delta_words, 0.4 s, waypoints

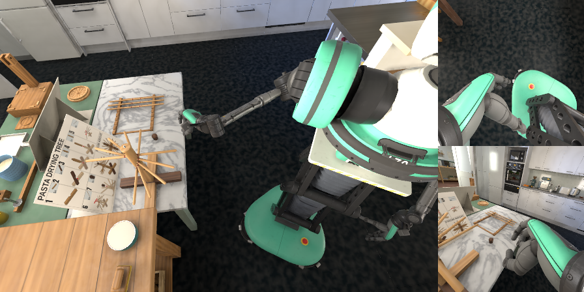R -183 682 524, -55 83 3, -33 -26 91, 12, tips 17 28 106, 17 66 107, 7 44 74, -10 40 66, -21 39 59. L 680 1061 181, -60 72 34, -35 -62 70, 96, tips 15 12 123, 21 -106 124, 4 -106 125, -13 -107 122, -28 -104 102. Base. Camera 1718, -3 85 53, 100 3 0

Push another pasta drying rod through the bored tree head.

R left 1 down 1 away 1 tipaway 0 open 1t499501500i500500500m500500500r500500499l501500499 L right 0 tipaway 0t500500500i500500500m500500500 B492441482
